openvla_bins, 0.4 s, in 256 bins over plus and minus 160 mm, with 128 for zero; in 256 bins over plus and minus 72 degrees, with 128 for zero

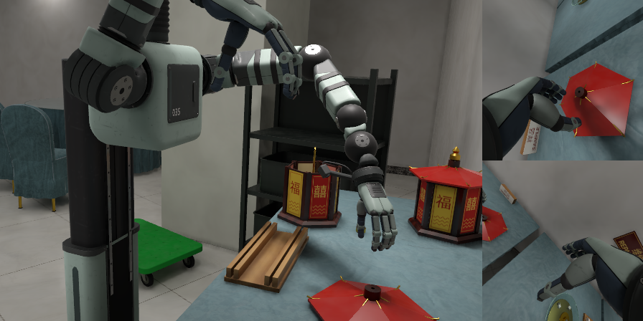R 15 -91 526, -4 97 22, 93 12 -35, 81, tips 13 -10 103, 18 89 104, 3 90 105, -11 90 102. L 264 164 894, -5 98 22, -22 -22 95, 51, tips 13 -8 104, 18 -71 105, 3 -71 105, -10 -71 102. Base. Camera 487, 4 -97 -22

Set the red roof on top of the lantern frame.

128 129 127 128 128 128 255 128 128 128 128 128 128 128 128 128 128 128 128 120 173 94 130 108 124 161 128 128 128 128 128 128 128 128 128 128 128 128 128 128 128
